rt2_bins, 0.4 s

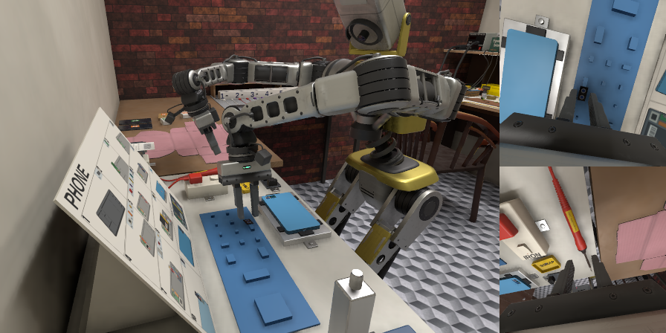R 465 -157 87, -34 4 -94, -11 -99 0, 33. L 488 140 33, 1 24 -97, 99 -10 -1, 23. Base. Camera 743 719 409, -38 -84 -39, -91 41 0

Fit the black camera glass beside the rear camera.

0 128 128 128 128 128 128 178 128 128 119 128 128 128 202 128 128 128
